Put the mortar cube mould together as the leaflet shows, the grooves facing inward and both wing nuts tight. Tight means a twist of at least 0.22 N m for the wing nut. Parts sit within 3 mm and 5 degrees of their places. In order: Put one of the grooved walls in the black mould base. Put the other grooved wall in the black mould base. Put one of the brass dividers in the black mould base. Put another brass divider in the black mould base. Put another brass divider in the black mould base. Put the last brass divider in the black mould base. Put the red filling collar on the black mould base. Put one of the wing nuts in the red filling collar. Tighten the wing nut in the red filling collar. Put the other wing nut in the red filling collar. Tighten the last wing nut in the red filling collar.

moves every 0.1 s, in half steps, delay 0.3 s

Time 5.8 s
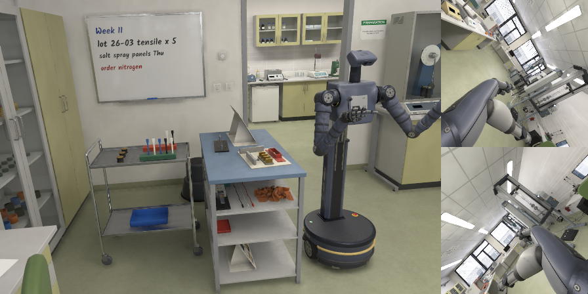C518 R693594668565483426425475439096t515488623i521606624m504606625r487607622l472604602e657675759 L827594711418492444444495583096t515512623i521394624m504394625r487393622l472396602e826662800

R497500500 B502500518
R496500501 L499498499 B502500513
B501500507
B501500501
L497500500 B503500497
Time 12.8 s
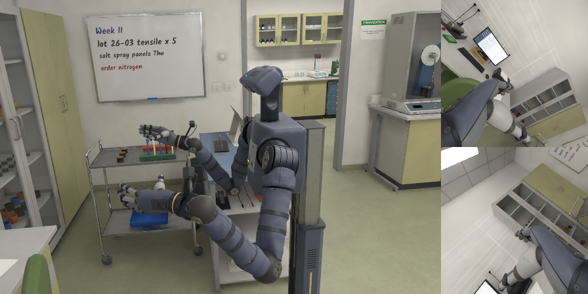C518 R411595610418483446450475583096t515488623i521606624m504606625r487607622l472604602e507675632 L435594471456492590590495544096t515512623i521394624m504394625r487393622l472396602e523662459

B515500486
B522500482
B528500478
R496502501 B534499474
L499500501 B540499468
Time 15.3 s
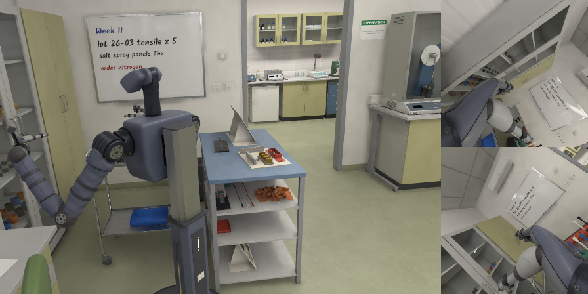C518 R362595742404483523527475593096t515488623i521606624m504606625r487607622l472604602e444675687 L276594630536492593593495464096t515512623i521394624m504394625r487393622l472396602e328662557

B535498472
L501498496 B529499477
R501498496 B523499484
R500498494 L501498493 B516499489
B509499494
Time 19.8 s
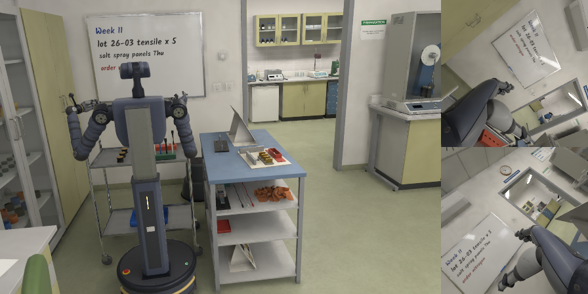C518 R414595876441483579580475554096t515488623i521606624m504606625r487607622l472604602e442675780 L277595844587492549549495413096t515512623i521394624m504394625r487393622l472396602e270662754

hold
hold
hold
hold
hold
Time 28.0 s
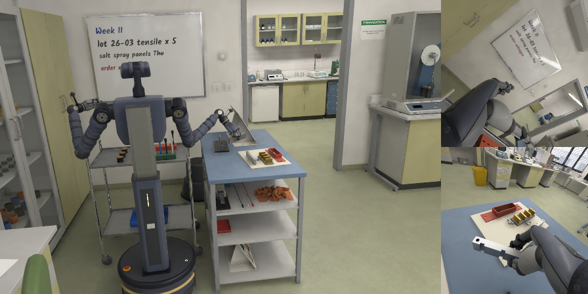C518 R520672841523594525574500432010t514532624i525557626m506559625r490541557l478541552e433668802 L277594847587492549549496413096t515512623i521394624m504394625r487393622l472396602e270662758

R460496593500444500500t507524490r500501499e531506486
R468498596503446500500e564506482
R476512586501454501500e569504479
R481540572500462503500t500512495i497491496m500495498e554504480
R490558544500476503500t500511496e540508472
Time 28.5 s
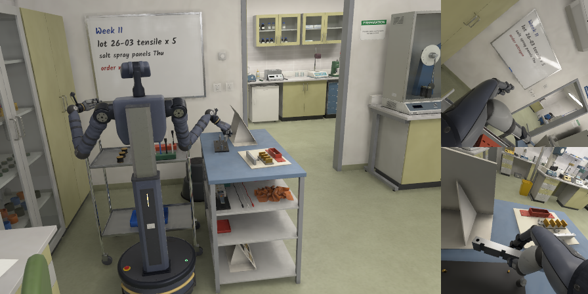C518 R505671864508594533598499480002t516538623i524553625m506557625r490542556l478542551e437670798 L277594847587492549549495413096t515512623i521394624m504394625r487393622l472396602e270662758

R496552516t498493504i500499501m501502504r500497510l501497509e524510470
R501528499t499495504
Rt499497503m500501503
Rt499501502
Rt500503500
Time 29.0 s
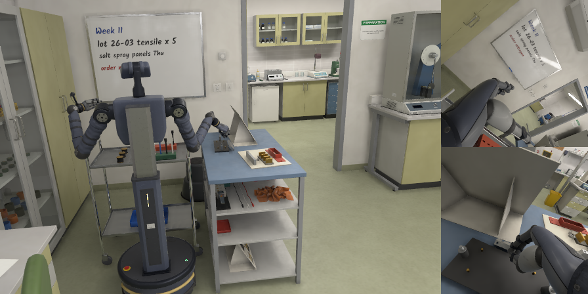C518 R501681878499594534600500504000t516542622i523552625m506550623r490540560l479540555e446671793 L277594847587492549549495413096t515512623i521394624m504394625r487393622l472396602e270662758

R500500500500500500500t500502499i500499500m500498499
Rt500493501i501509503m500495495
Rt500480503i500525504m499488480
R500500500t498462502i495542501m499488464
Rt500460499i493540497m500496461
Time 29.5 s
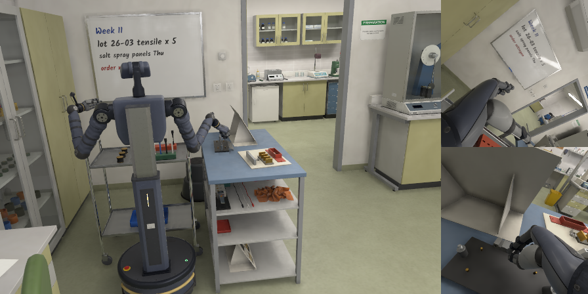C518 R501682877499594534600500504000t515541624i524552626m506551625r490540566l479539560e446671793 L277594847587492549549496413096t515512623i521394624m504394625r487393622l472396602e270662758

Rt501469497i494526496m501503472
Rt501480496i495516495
hold
Rm500502497
Ri499505498m500502497
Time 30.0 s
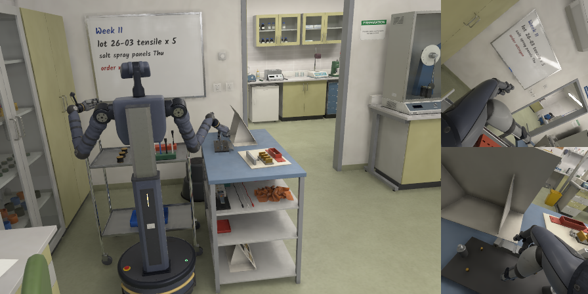C518 R501682877499594534600500504059t515495625i518597627m506541579r490540566l479539560e446671793 L277594847587492549549496413096t515512623i521394624m504394625r487393622l472396602e270662758

R503500497500500503500t500505501i499495500
R514502492504500510500t500511501i499489500
R526504486507500518500t500514501
R535506479508500528500t500512500
R543508475511502534500t500511500i500493499
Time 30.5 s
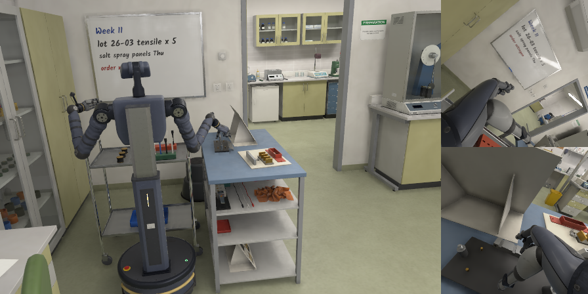C518 R501682877497594534600502504064t515491624i515597626m506544574r490540566l479539560e447671793 L277594847587492549549496413096t515512623i521394624m504394625r487393622l472396602e270662758

R544512476511502534500t500502500i500499500
R540518478508502531500t500513500i501486500m500500498r500501499l500500499
R528524483507502524500t500504500i500496500m501500500r500500501l500499500
R521526487506502517500i500496500r500500501l500499500
R516526490503502511500t500500499m500500501l500500501
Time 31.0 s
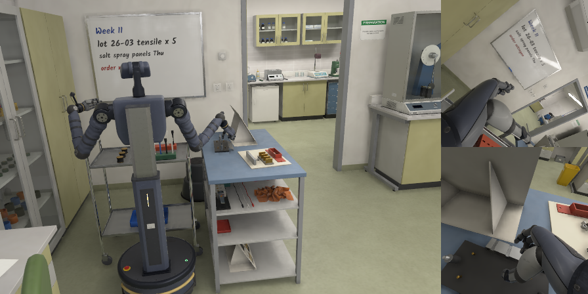C518 R511684871472586543595529504044t515506625i515586625m506544574r490540566l479539560e453669794 L277594847587492549549496413096t515512623i521394624m504394625r487393622l472396602e270662758

R510522493501502507500t500501500
hold
R501502499
hold
hold
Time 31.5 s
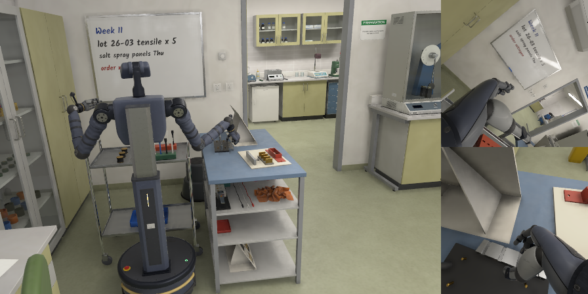C518 R515690869461580546591542504035t515513624i515581626m506544574r490540566l479539560e455668793 L277594847587492549549496413096t515512623i521394624m504394625r487393622l472396602e270662758

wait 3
R492512500501500496500t500505500i500495500
R486524500501500493500
R483528500500502492500i500495500
R486524500501502493500t500504500i500494500
R492514500501500496500t500504500i500494500
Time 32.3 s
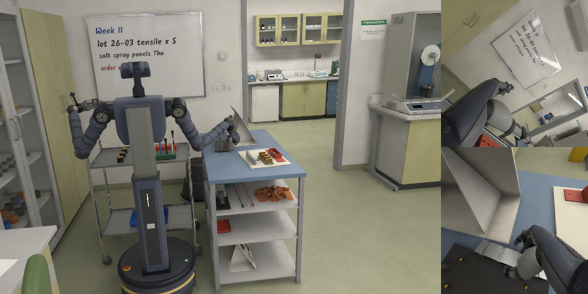C518 R514692869463580547592540504031t515515625i515579626m506544574r490540566l479539560e452670792 L277594847587492549549496413096t515512623i521394624m504394625r487393622l472396602e270662758

Rt500504500i500499500
R497506500t500504500
Rt500504500
Rt500501500i500498500l500500499
Rt500512497i501485497m500500499r500500498l500500498
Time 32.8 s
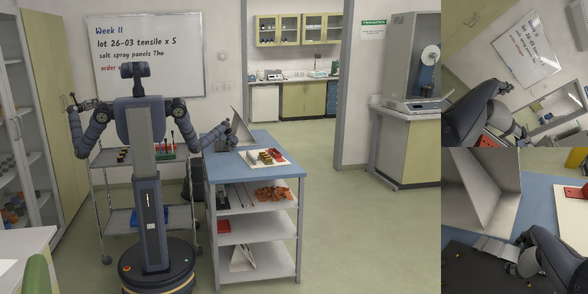C518 R512696869468582548594535504023t515521625i515574626m506544574r490540566l479539560e450671790 L277594847587492549549496413096t515512623i521394624m504394625r487393622l472396602e270662758

Rt502524492i503473492m500500497r500500497l501500497
R497504500t503532488i505465487
R497500500i504467488m500500497r500500497l501501497
R497498500t503532489m500500497r500500497
Rm500500497l501500498
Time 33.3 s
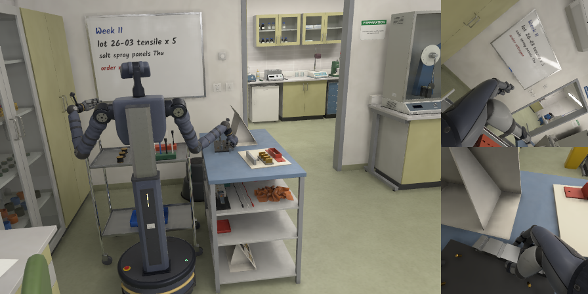C518 R512696869468582548594535504020t516523624i516572625m506544572r490540564l479539558e449671790 L277594847587492549549496413096t515512623i521394624m504394625r487393622l472396602e270662758

R497498500m500500497r500500497l500500498
R497494500
R497486500m500500497r500501497l500500498
R497470500
R499450499t503531489i506466488m500500497r500501498l500501498
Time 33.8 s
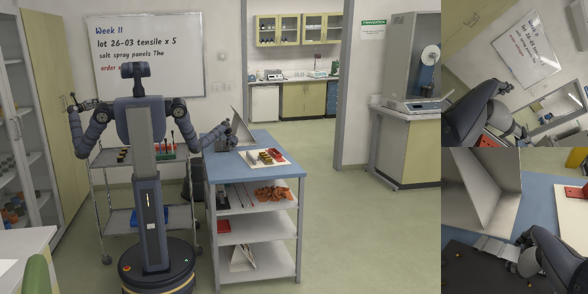C518 R512696869467582548593535504019t515524624i514573625m506544568r490540560l479540554e450671790 L277594847587492549549496413096t515512623i521394624m504394625r487393622l472396602e270662758

R501424499
R503402497
R503390497t505531489m500501498r499501499l500501499
R503394494
R514404486
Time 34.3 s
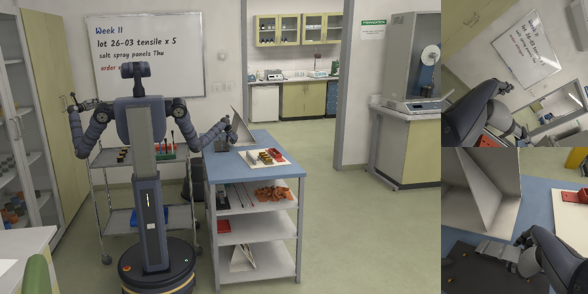C518 R512685869467582547593536504019t513524624i514573625m506544564r490541557l479541552e452669794 L277594847587492549549496413096t515512623i521394624m504394625r487393622l472396602e270662758

R530418470500498500500t507531489r500502499e548472512
R545446458496488499500
R554474452487478496500
R547490462479462493500
R533492479473448487500
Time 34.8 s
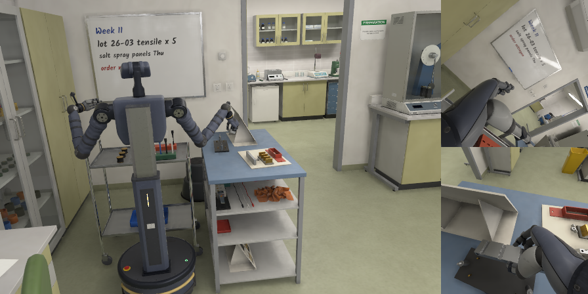C518 R516661865467582547594535505020t513524624i514573625m506545562r490542556l478542551e463662798 L277594848587492549549495413096t515512623i521394624m504394625r487393622l472396602e270662758

R520492489470442481500
R513490490470442479500
R509490492475442477500
R506492494476442476500
R503492497477442472500
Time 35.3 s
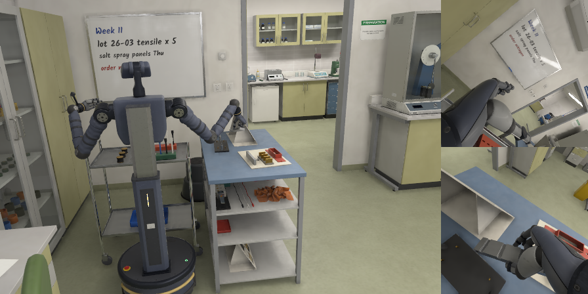C518 R526660857465593510588529538020t515524624i514572625m506545562r490543556l478542551e480653793 L277594847587492549549495413096t515512623i521394624m504394625r487393622l472396602e270662758

R500492497480444469500
R499492496485444467500
R496492496487444467500t501532489
R494494494489446466500
R496494493493446465500
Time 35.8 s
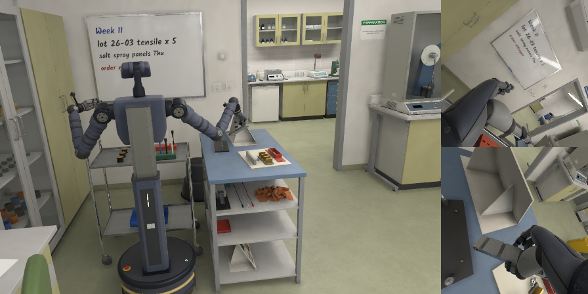C518 R529660854495597476563522575020t517524624i515572625m506545562r490543556l478542551e487650786 L277594847587492549549495413096t515512623i521394624m504394625r487393622l472396602e270662758

R494496491496446465500
R494496491500448463500
R494498489503448463500
R494498489506448463500
R497500489510450465500
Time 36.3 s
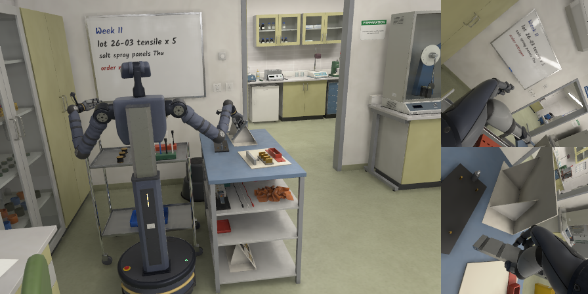C518 R530660853541589478523514596020t517524624i515572625m506545562r490543556l478542551e490652772 L277594847587492549549496413096t515512623i521394624m504394625r487393622l472396602e270662758

R497502489513450465500
R499506487514450466500
R500510486519450468500t499532488
R501514487520454472500
R501518490520462477500
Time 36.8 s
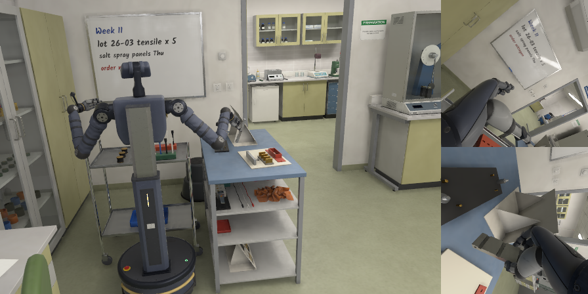C518 R531661852571569513477506597020t517523624i515572625m506545562r490543556l478542551e487656750 L277594847587492549549496413096t515512623i521394624m504394625r487393622l472396602e270662758

R501532493514478486500
R501546496507490493500
R497544500
R497530500
R496512499
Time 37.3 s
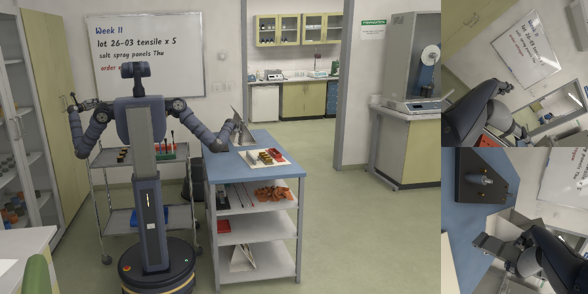C518 R532668851574550545448500585020t517523624i515572625m506545562r490543556l478542551e485653735 L277594847587492549549496413096t515512623i521394624m504394625r487393622l472396602e270662758

R497500497
Rt498532488
hold
hold
hold
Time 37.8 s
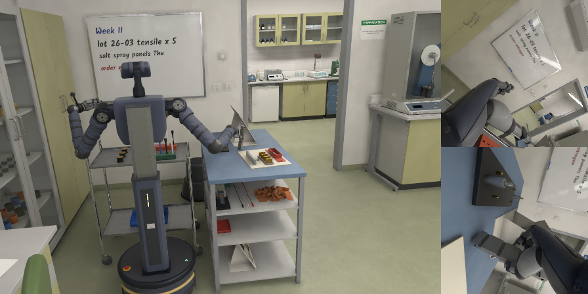C518 R532675851574549546447500585020t517523624i515572625m506545562r490543556l478542551e484654734 L277594847587492549549496413096t515512623i521394624m504394625r487393622l472396602e270662758

R496492499
R494490497
hold
Rt497532488
hold
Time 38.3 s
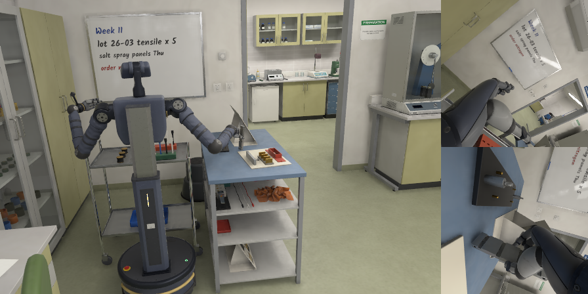C518 R532675851574549546447500585020t517523624i515572625m506545562r490543556l478542551e484654734 L277594847587492549549496413096t515512623i521394624m504394625r487393622l472396602e270662758

hold
R496496499503500492500
R496498499506500483500
R494498497507500482500
R496498496506500486500
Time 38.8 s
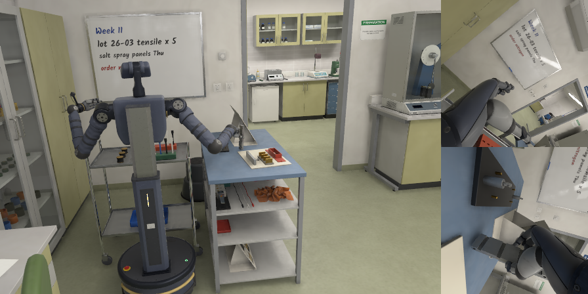C518 R532675851574548547447500585020t514523624i515572625m506545562r490543556l478542551e483655734 L277594847587492549549496413096t515512623i521394624m504394625r487393622l472396602e270662758

R497496497503500492500
hold
hold
R496496499
hold
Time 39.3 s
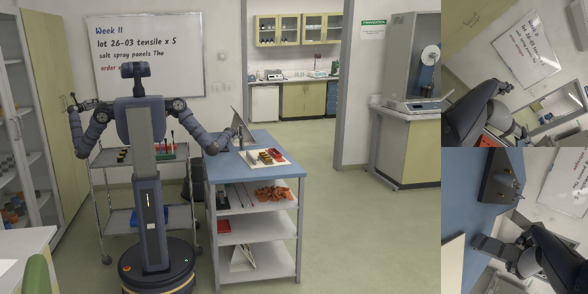C518 R531675851579537548447503585020t514523624i515572625m506545562r490543556l478542551e480657733 L277594847587492549549496413096t515512623i521394624m504394625r487393622l472396602e270662758

R496498499
R497502497
R497504497t501532488
R497504497
R499504499
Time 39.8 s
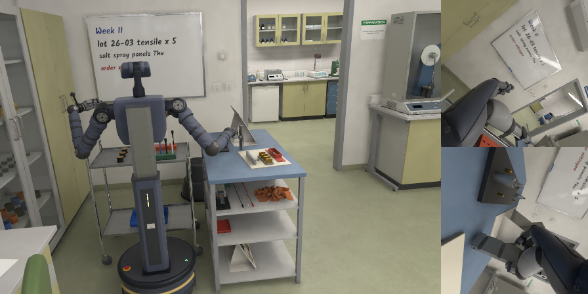C518 R531675851579537548447503585020t514523624i515572625m506545562r490543556l478542551e479658733 L277594847587492549549496413096t515512623i521394624m504394625r487393622l472396602e270662758

R497506497
R497508497
R499510499
hold
hold
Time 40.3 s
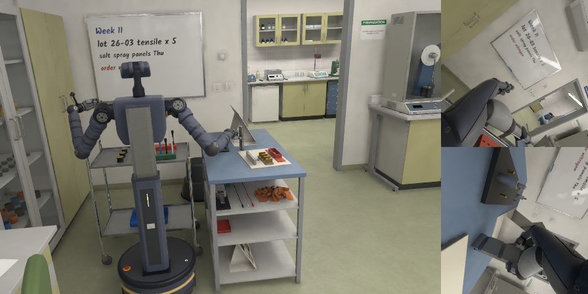C518 R531677850579537549447502585020t513523624i515572625m506545562r490543556l478542551e479658733 L277594847587492549549496413096t515512623i521394624m504394625r487393622l472396602e270662758

R500498500t505533489
hold
hold
hold
hold
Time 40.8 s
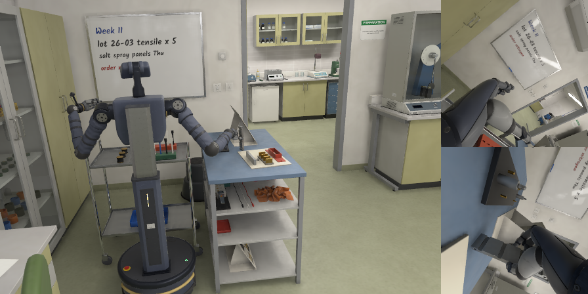C518 R531677850579537548447502585020t513523624i515571625m506545562r490543556l478542551e479658733 L277594847587492549549496413096t515512623i521394624m504394625r487393622l472396602e270662758

hold
R501500496503500503500
R504500493506500506500
hold
hold
hold
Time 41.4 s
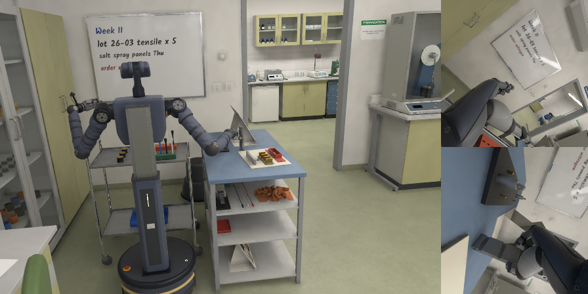C518 R531677850578538549447500585020t514523624i515571625m506545562r490543556l478542551e480656732 L277594847587492549549496413096t515512623i521394624m504394625r487393622l472396602e270662758

R499496499
hold
R500498500
hold
R500500500t502529491i504472491
Rt501513497i502488497
Rt500499500i500501500
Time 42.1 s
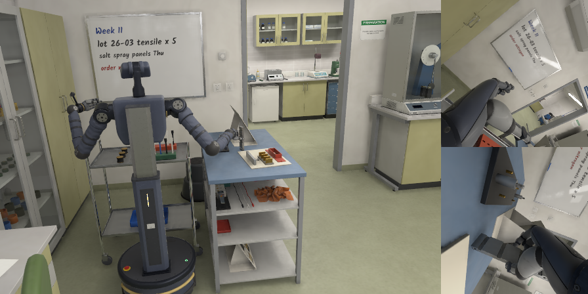C518 R532677849578538549447499585020t514523624i515571625m506545562r490543556l478542551e480656732 L277594847587492549549496413096t515512623i521394624m504394625r487393622l472396602e270662758

Rt500498500i500502500
Rt500497500i500503500
Rt500497500i500503500
Rt501489500i501510500m500499504r500498503l500499501
Rt501491500i500508500m500498507r500497504l501498505
Rt501494500i500505500m500499509r500498507l500499504
Rm500500507l500499503
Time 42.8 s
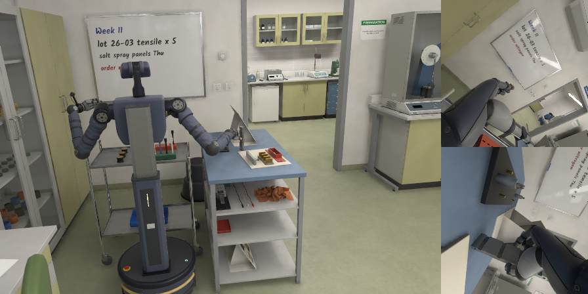C518 R532677849578538549447499585027t514519624i515576625m506545562r490543556l478542551e480656732 L277594847587492549549496413096t515512623i521394624m504394625r487393622l472396602e270662758

Rm500500505r500499503l500500502
Rm500500503r500500502
Rr500500502l501500502
R487502493r500500502
R472502483r500500502l500500502
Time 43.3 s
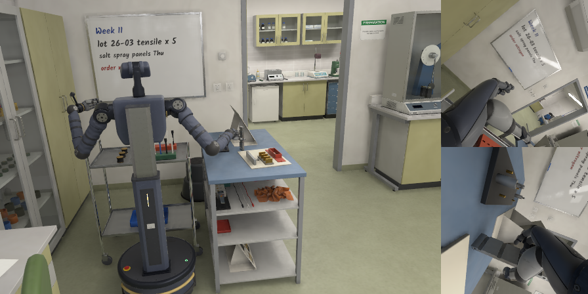C518 R532677849578538549447499585037t515511624i515582625m506543573r490540563l478540556e480656732 L277594847587492549549496413096t515512623i521394624m504394625r487393622l472396602e270662758

R458502474500502500500l500500502
R451500473500506500500
R459500487499520501500
R475500506499534501500
R489500523499548504500
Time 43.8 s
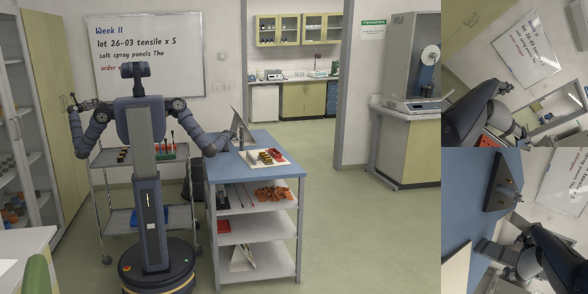C518 R525678845579538548448499585037t515511624i515582625m506543574r490540566l478540559e471661728 L277594847587492549549496413096t515512623i521394624m504394625r487393622l472396602e270662758

R498500533499558504500
R501502538499560504500
R503502540497560506500e397502664
R505500540499560507500e439482640
R510500541500562506500e473472620
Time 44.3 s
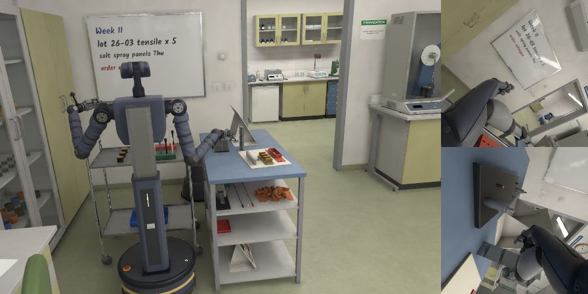C518 R521678848590541513486499599037t515511624i515582625m506543574r490540566l478540559e434680762 L277594847587492549549495413096t515512623i521394624m504394625r487393622l472396602e270662758

R511500542501560504500e504468603
R513498541501560501500e536466591
R514498540500560503500e560460584
R515498538503560503500e575450584
R515498533503556503500e572440581
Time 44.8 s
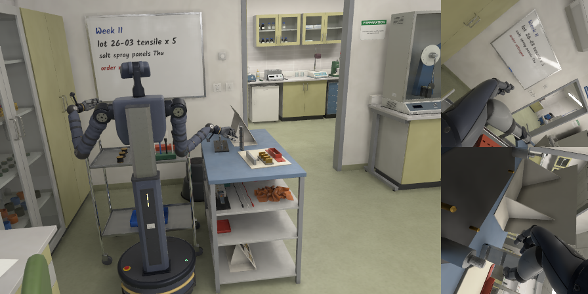C518 R522679856580547463541500591037t515511624i515582625m506543574r490540566l478540559e429673793 L277594847587492549549496413096t515512623i521394624m504394625r487393622l472396602e270662758

R513498527503550503500e555432581
R510498518503538503500
R506498514501524501500
R501500507501512501500
R501500501
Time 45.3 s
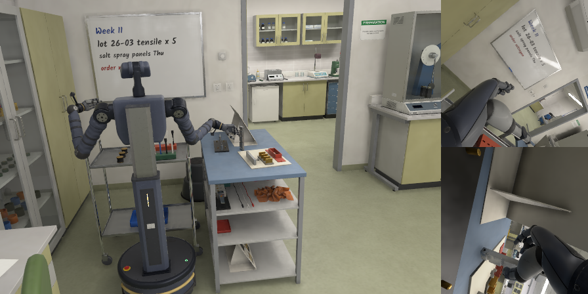C518 R525678864551549429581500558037t515511624i515582625m506543574r490540566l478540559e445657814 L277594847587492549549496413096t515512623i521394624m504394625r487393622l472396602e270662758

hold
hold
R500500500500500500500
hold
Ri500501500
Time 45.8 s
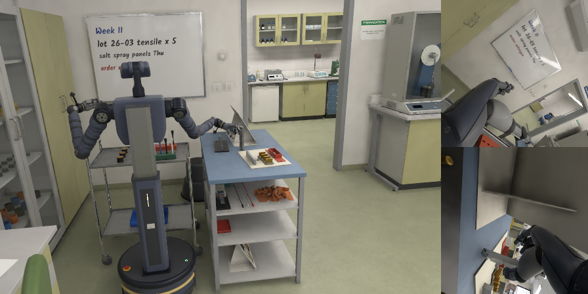C518 R525678865544550425586500551037t515511624i515582625m506543574r490540566l478540559e447653817 L277594847587492549549496413096t515512623i521394624m504394625r487393622l472396602e270662758

R500500500t500496501i502506501m500500508
Rt500488501i504511501m499508528
Rt500481500i506518500m499535546
Rt500482498i506517498m500557541
Ri504510498m501547523
Rt500495498i503505498m501530504
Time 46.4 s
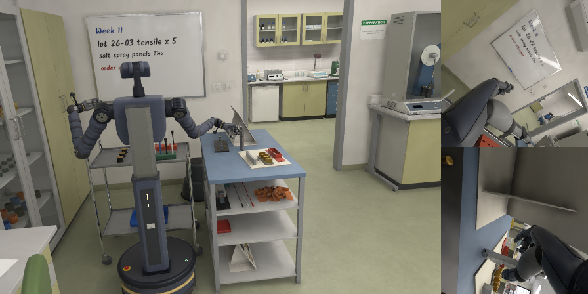C518 R525678865544550425586500551058t515500625i518594626m505551603r490540566l478540559e447653817 L277594847587492549549496413096t515512623i521394624m504394625r487393622l472396602e270662758

Rm501514500
Ri501502500
Rt500499500
hold
Rt500506502i500494502m500498500
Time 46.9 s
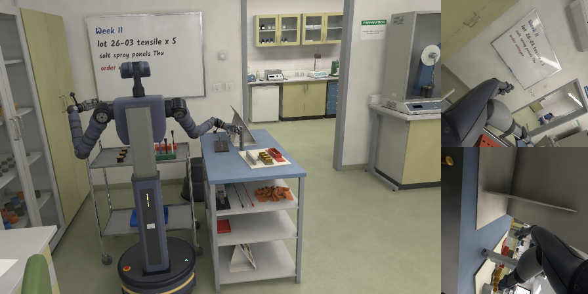C518 R525678865544550425586500551096t515488623i523606624m506605625r490540566l478540559e447653817 L277594847587492549549496413096t515512623i521394624m504394625r487393622l472396602e270662758

Rt500517502i500488502m500489500
Rt500511501i500489501m500489500
Rt500511500i500490500m500489500
Rt500508499i500492499m500489500
Rt500511500i500490500m500488500
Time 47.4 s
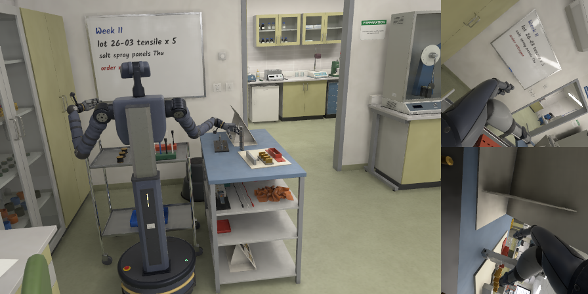C518 R525678865544550425586500551081t515500625i523595626m506597626r490540566l478540559e447653817 L277594847587492549549496413096t515512623i521394624m504394625r487393622l472396602e270662758

Rt500513500i500490500m500488500
Rt500512500i500489500m500488500
Rt500510500i500489500m500489500
Rt500502500i500495500m500494500
Rt500502500i500495500m500496500
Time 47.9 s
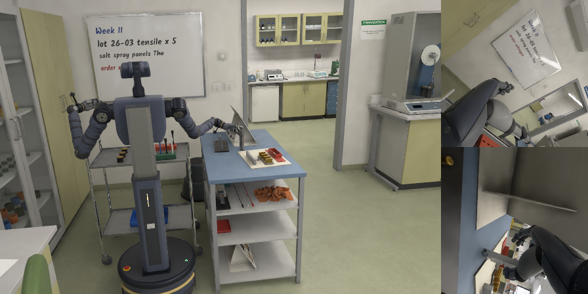C518 R525678865544550425586500551050t515515625i523581626m506580626r490540566l478540559e447653817 L277594847587492549549496413096t515512623i521394624m504394625r487393622l472396602e270662758

hold
Rt501510498i500494499m500494498r500500498l501500499
Rt500501500i500498500m500499500r499500500l500499500
Rt500500501i501500500r500500501
Rt500497501i500502500r500500501
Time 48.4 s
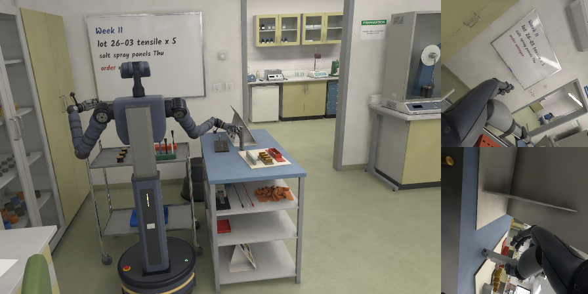C518 R525678865544550425586500551036t515521624i523572625m506572625r490540566l479540559e447653817 L277594847587492549549496413096t515512623i521394624m504394625r487393622l472396602e270662758

Rt500499500
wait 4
R500502500
R501504501
hold
hold
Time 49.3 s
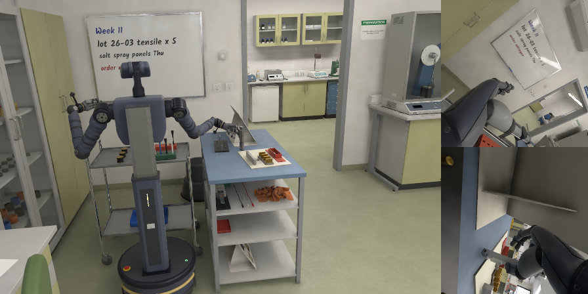C518 R525678865544550425586500551036t515521624i523572625m506572626r490540566l478539559e447653817 L277594847587492549549496413096t515512623i521394624m504394625r487393622l472396602e270662758

R507500487499500499500
R514498475496500496500
R519498468494500497500
R520500466494500497500
R520500466493500496500
